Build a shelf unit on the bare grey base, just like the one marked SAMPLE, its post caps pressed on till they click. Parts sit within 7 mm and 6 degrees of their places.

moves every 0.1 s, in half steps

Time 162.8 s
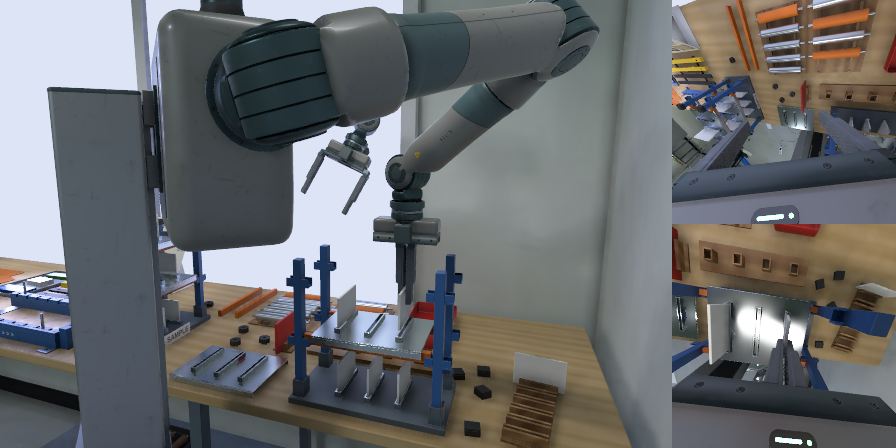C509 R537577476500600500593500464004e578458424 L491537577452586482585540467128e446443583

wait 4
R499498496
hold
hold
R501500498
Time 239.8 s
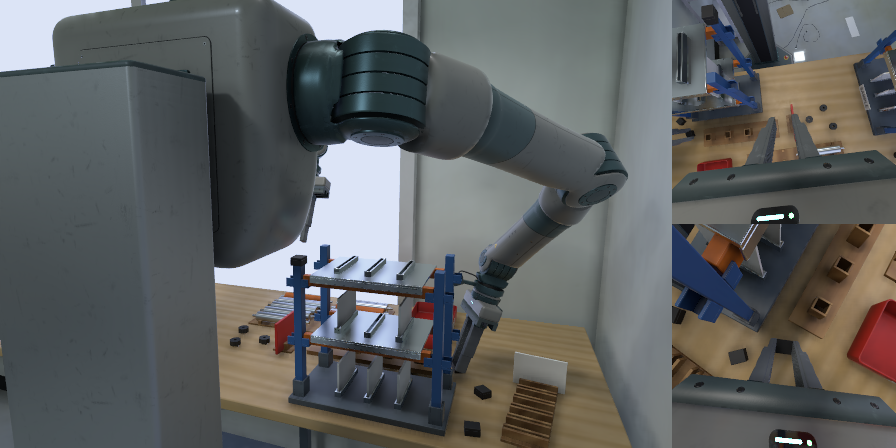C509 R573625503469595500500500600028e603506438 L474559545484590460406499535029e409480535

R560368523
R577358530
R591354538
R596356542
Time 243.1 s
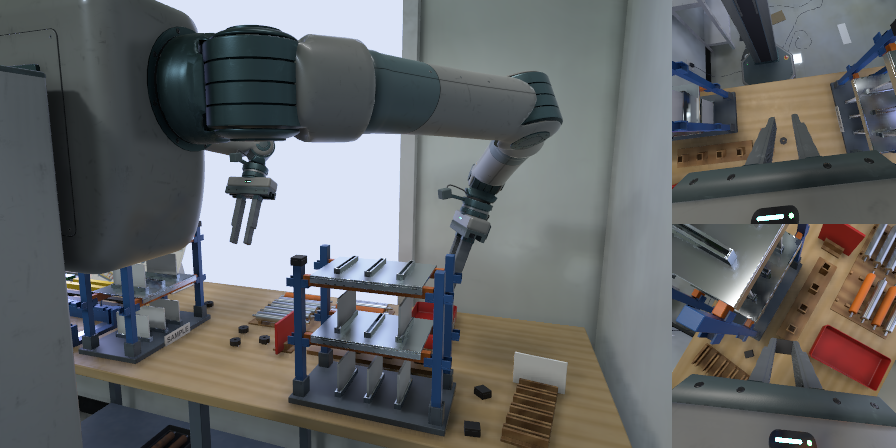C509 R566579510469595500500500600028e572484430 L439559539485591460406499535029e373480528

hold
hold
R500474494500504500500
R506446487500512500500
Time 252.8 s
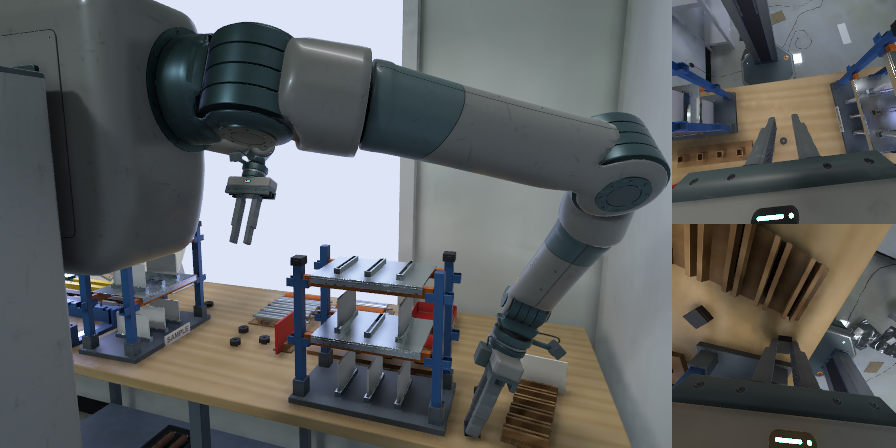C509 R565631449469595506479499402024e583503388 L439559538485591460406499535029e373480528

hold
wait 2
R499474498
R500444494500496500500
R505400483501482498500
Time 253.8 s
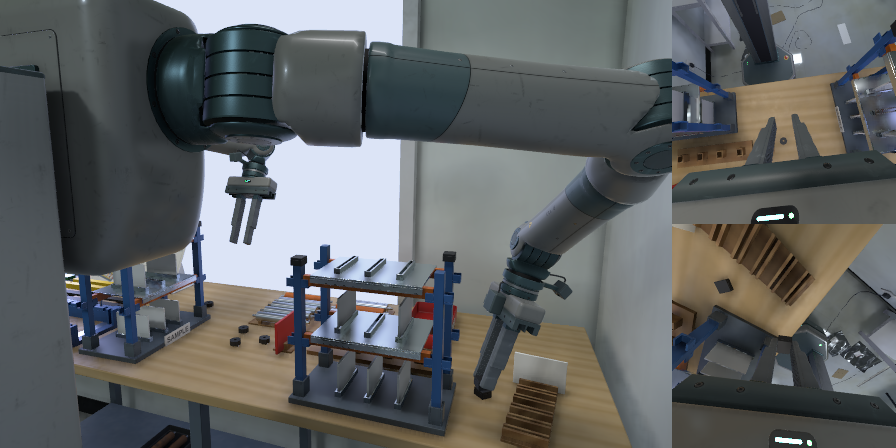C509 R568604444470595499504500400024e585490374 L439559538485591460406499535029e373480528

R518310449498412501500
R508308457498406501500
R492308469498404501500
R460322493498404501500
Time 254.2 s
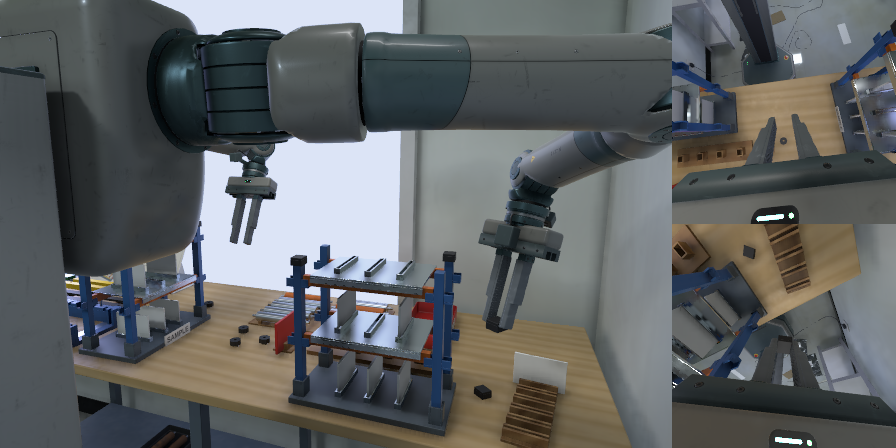C509 R570570437475596483558501419024e585482366 L439559538485591460406499535029e373480528

R428340519496408501500e504454566
R401370541496418499500e504452597
R391398555498430499500e499450614
R401432551498448501500
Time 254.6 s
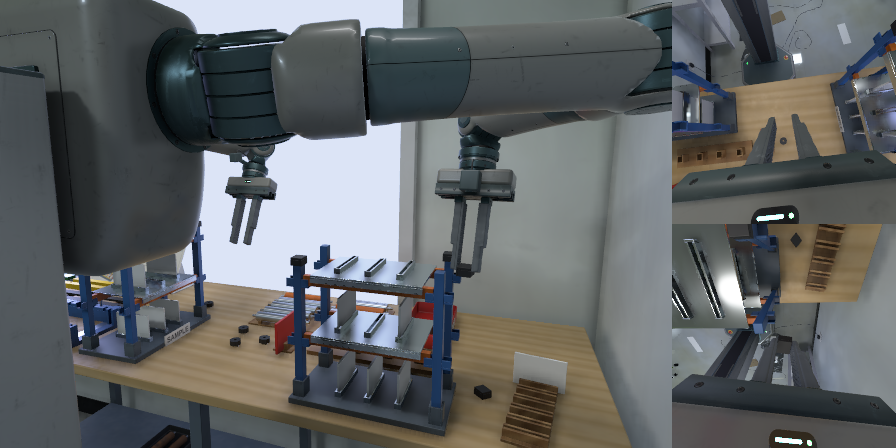C509 R557551442485595474586499449024e585475377 L439559538485591460406499535029e374480528

R420456542498464501500
R447488525499478502500
R472512511
R489520503
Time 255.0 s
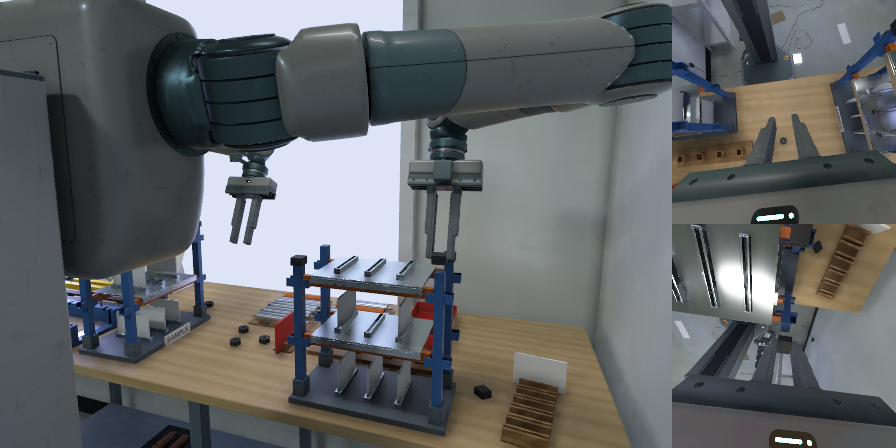C509 R547548448489595471593499464024e585472388 L439559539485591460406499535029e373480528

hold
hold
hold
hold
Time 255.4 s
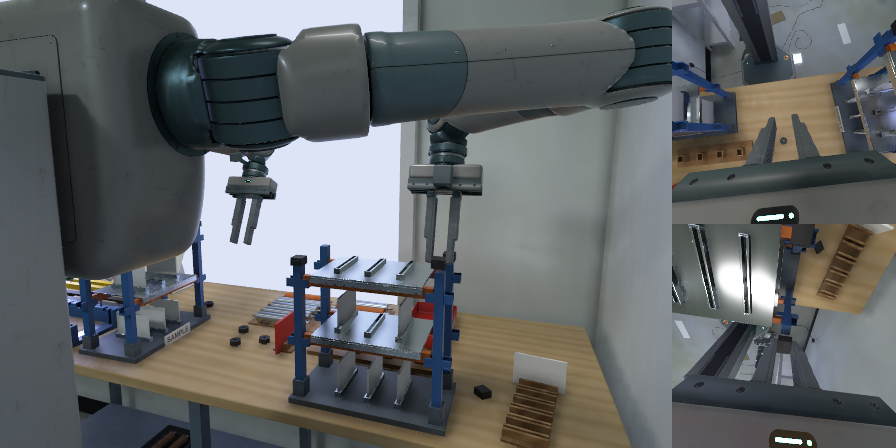C509 R547549448489595471593500464024e585472388 L439559539485591460406499535029e373480528

hold
R498498499
R499498504
R500500508
R501500511
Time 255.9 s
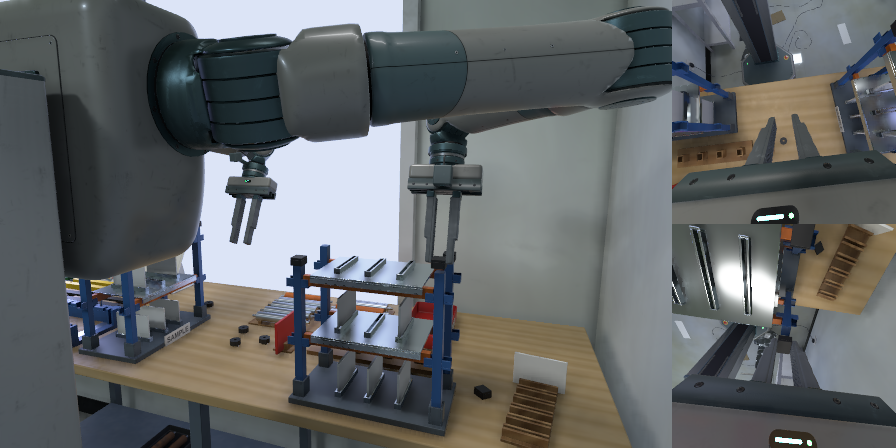C509 R547549449489595471593500464024e585472389 L439559538485591460406499535029e373480528

R501502511
R501502511
R501502511
R501502511
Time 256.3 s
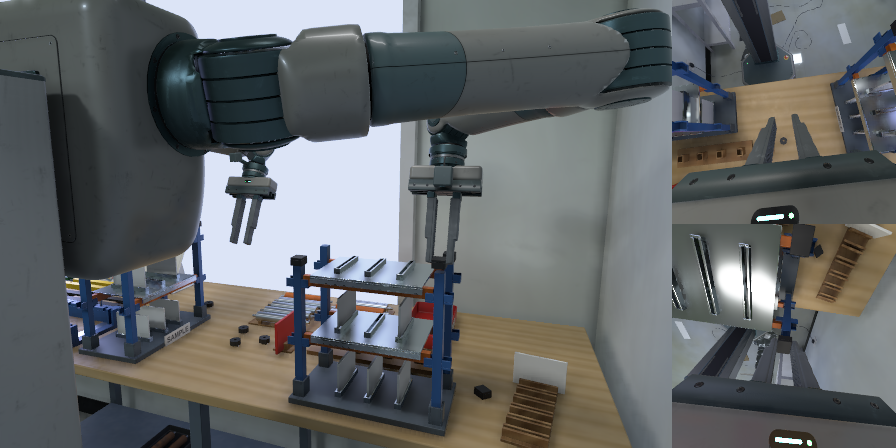C509 R548550451489595471593500464024e584472391 L439559539485591460406499535029e373480528

R502504509
R500508506
R499510504
R498510501
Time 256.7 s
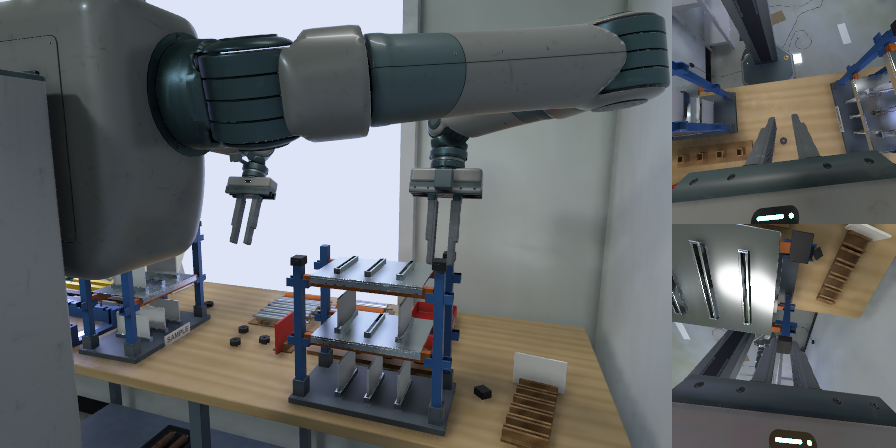C509 R548551452489595471593500464024e584473392 L439559539485591460406499535029e373480528

R498510499
R496512499
R496512499
R496512499
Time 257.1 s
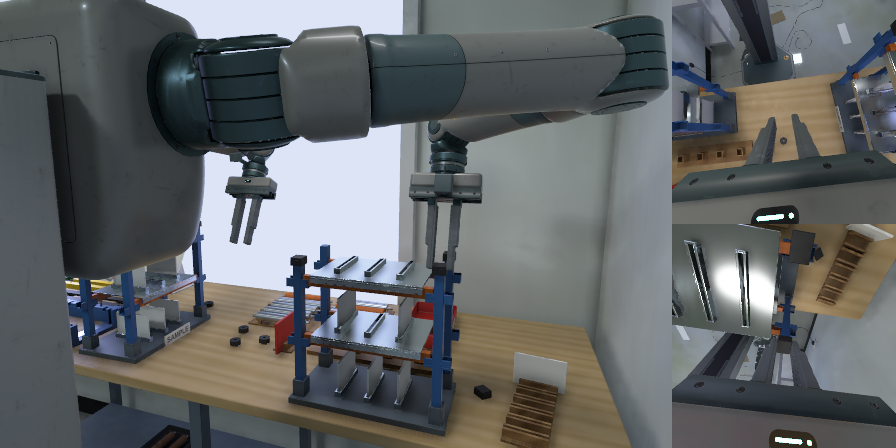C509 R548553452489595471593500464024e584474393 L439559538485591460406499535029e373480528

R496512499
R497512497
R499512498
R499514498
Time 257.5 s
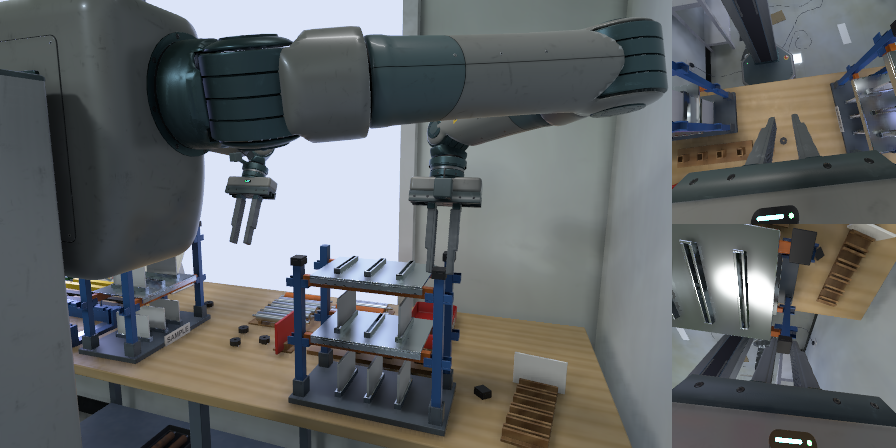C509 R548555452489595471593500464024e584474393 L438559538485591460406499535029e373480528

R498518499
R499522498
R500500500
hold
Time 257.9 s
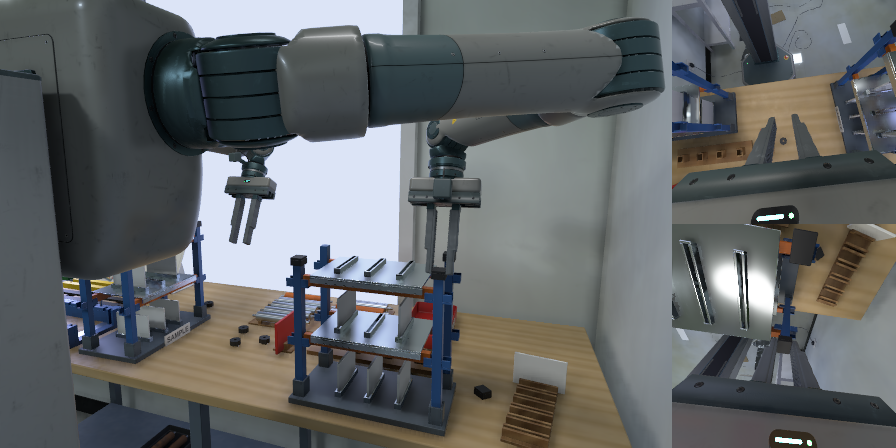C509 R548555453489595471593499464024e584475394 L438559538485591460406500535029e374480528

R499498498
hold
hold
hold
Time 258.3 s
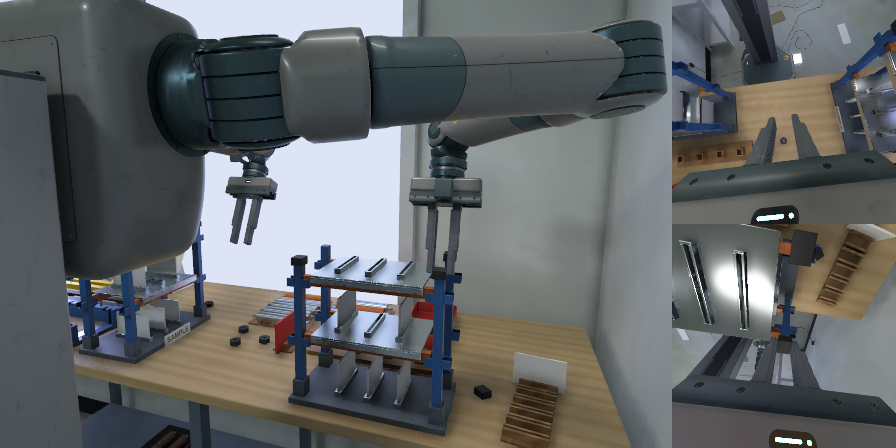C509 R548555452489595471593500464024e584475393 L439559538485591460406499535029e373480528

hold
R496498499500500500516
hold
hold
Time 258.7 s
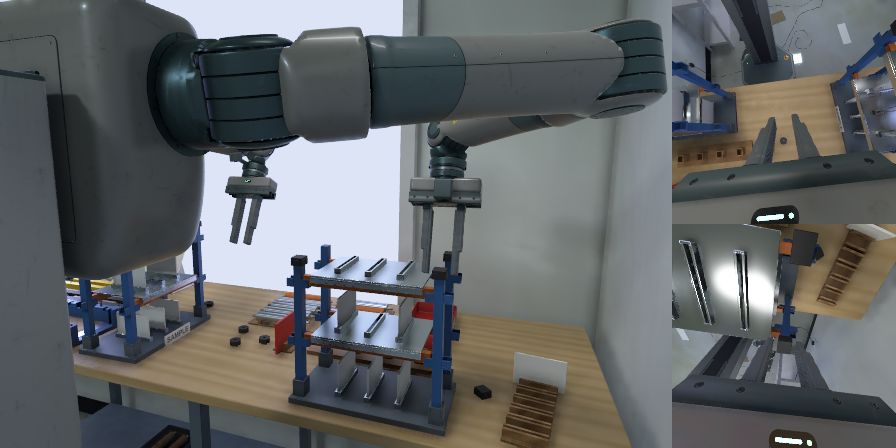C509 R548555452489595471593500464040e584475393 L439559539485591460406499535029e373480528

hold
R497486497
R499464498
R504450501
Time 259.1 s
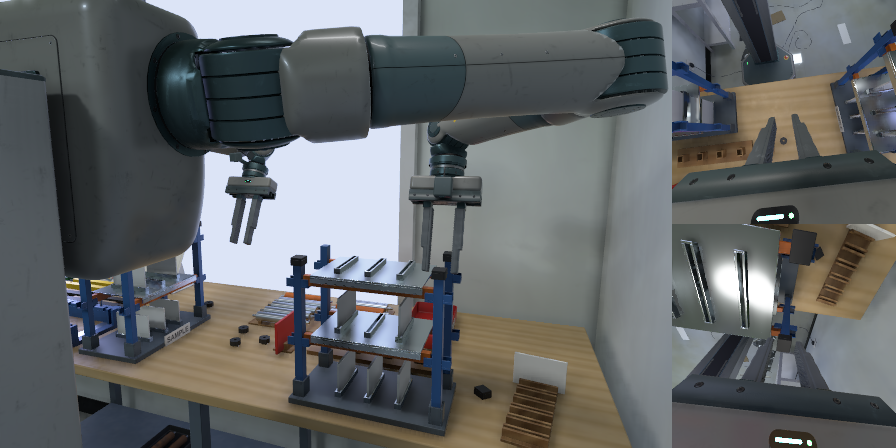C509 R548554452489595471593500464040e584474393 L439559538485591460406499535029e373480528

R514452508
R542470520
R583496538500498500500
R618528554509490498500
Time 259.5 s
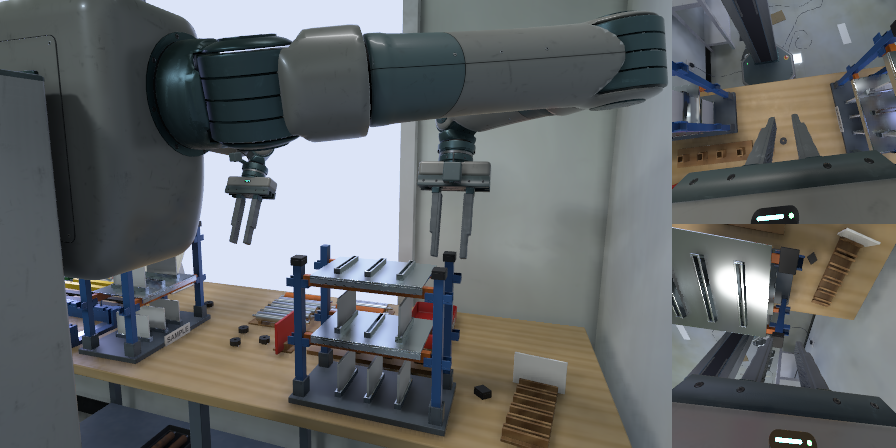C509 R555548455489595471593500464040e584473393 L438559538485591460406499535029e373480528

R640564564522474494500e500522515
R637600566536458489500e504534495
R616636560549444489500e506546471
R585662553557436491500e506562456 Le506504500
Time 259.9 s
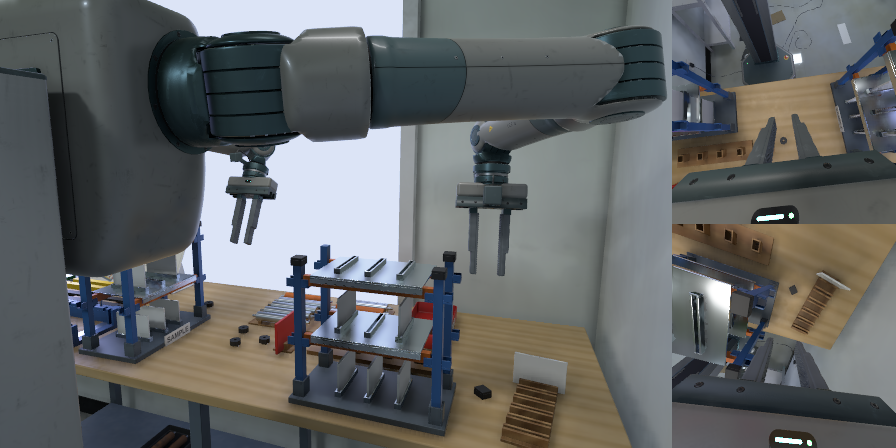C509 R574559465494598482598502478040e585477392 L439559539485591460406499535029e373480528

R551680548561434496500e505570452
R523684550560434500500
R502686552557440505500
R489676555548450507500
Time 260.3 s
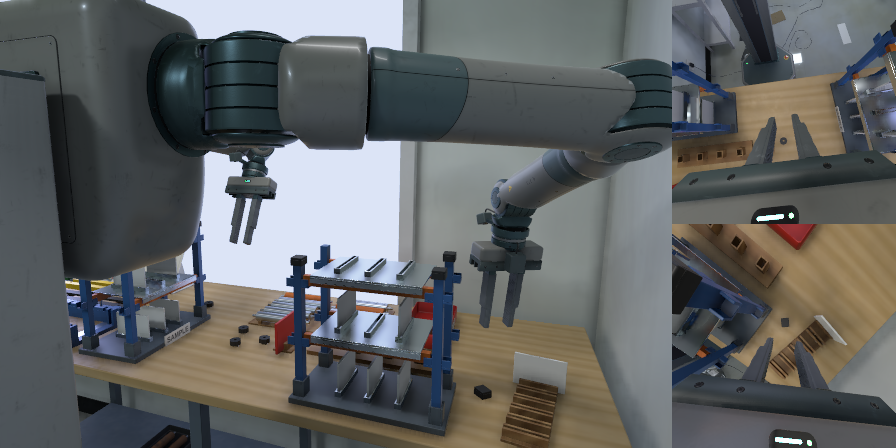C509 R583592475495599516598502520040e585489387 L439559538485591461406499535029e373480528

R486658550532468505500
R485630539518482501500
R487600523e483554551
R491568510
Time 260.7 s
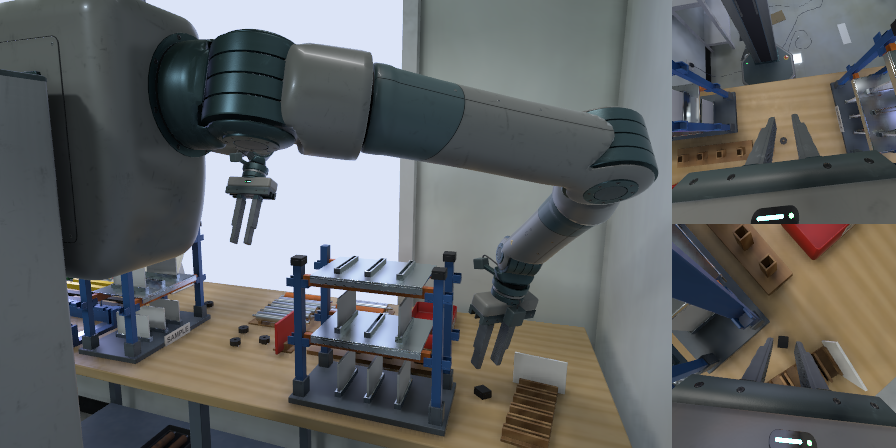C509 R582614481489596527594501534040e583501394 L439559539485591460406499535029e373480528

hold
R496514499
hold
hold
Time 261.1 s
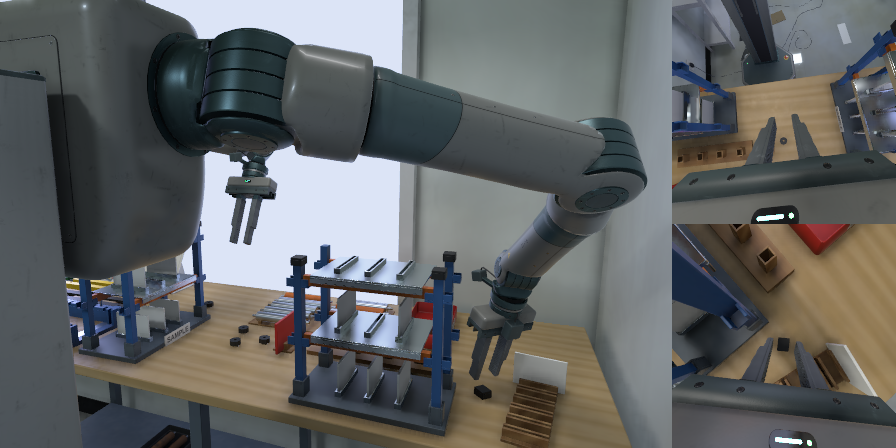C509 R581621482489595528594500534040e582504396 L439559538485591460406499535029e373480528

hold
R496510501502496501500
R496522501502494501500
R496536501502492501500
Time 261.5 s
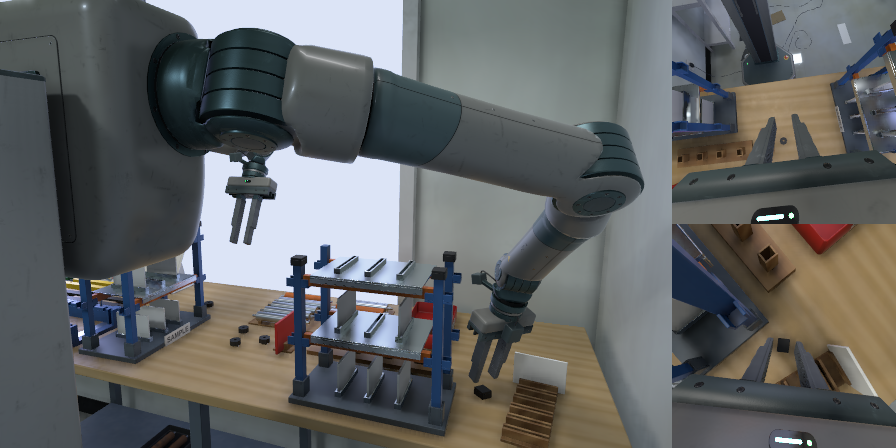C509 R581623483488595529593500536040e582505396 L439559538485591460406499535029e373480528

R496544501
R498544499501496498500
R498536499501498498500
R498522499
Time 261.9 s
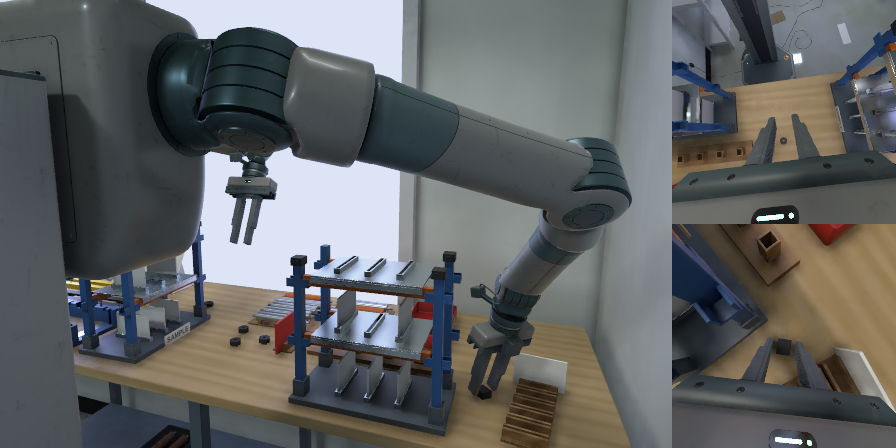C509 R581630483488595529592500538040e580510399 L439559539485591460406499535029e373480528

hold
hold
R498498499500500500460
hold
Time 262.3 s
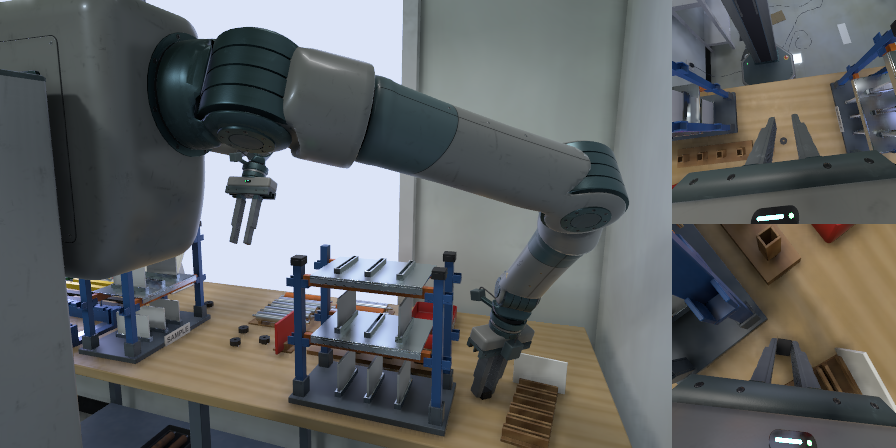C509 R581631483488595529592500539024e580511399 L439559538485591460406499535029e373480528

hold
hold
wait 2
R497470497
R496438499
